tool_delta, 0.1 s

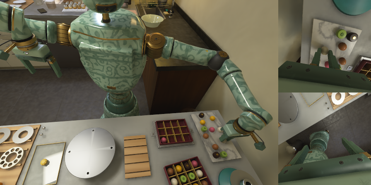R -381 375 428, 1 100 0, -99 1 15, 110. L 455 620 252, 0 100 1, -99 0 -11, 24. Base. Camera 659, 3 75 66, 100 -4 0

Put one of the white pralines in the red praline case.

R500500500 L497514482500500500498 B500500500
